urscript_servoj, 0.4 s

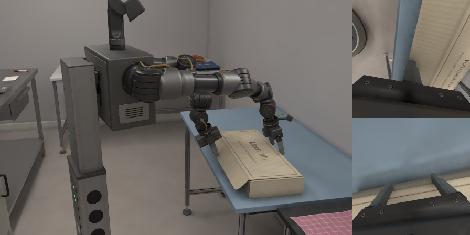R joints 87 4 -125 41 -54 8 -26, 733 -201 80, 29 -9 -95, -30 -95 0, 100. L joints 84 -12 -118 92 -62 -31 85, 476 -78 52, 40 -13 -91, 86 -28 42, 0. Torso joints 789. Base. Camera -361 -1350 776, 42 84 -34, 90 -44 -1
servoj([1.5131, 0.0670, -2.1863, 0.7174, -0.9456, 0.1404, -0.4505]) # right
rq_move(22) # right
servoj([1.4714, -0.2087, -2.0580, 1.5994, -1.0741, -0.5444, 1.4849]) # left
rq_move(255) # left
set_torso([0.789])
set_base([0.000, 0.000, 0.0000])

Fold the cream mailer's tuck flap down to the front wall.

servoj([1.5098, 0.0637, -2.1870, 0.7149, -0.9489, 0.1478, -0.4521]) # right
servoj([1.4645, -0.2094, -2.0681, 1.5635, -1.0440, -0.5606, 1.4491]) # left
rq_move(252) # left
set_base([0.000, 0.000, -0.0004])
